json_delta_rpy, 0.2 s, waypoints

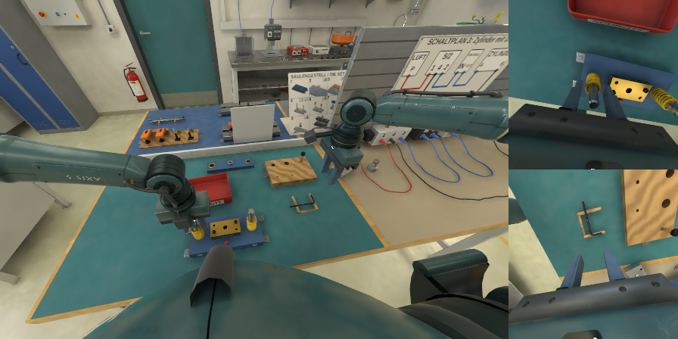R 413 -291 151, 0 0 -100, 100 0 0, 38. L 354 108 81, 1 0 -100, 1 -100 0, 38. Base. Head -10 45. Camera 110 -14 520, 70 -12 -71, -17 -99 0

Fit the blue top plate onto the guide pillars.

{"right": {"position": {"x": -0.3, "y": -0.1, "z": 0.1}, "rotation": {"roll": 0.1, "pitch": 0.0, "yaw": 0.0}}, "left": {"position": {"x": 2.6, "y": 9.0, "z": 44.7}, "rotation": {"roll": 0.0, "pitch": 0.1, "yaw": 0.0}}, "base": {"forward": -0.1, "left": 0.1, "turn_left": 0.0}}
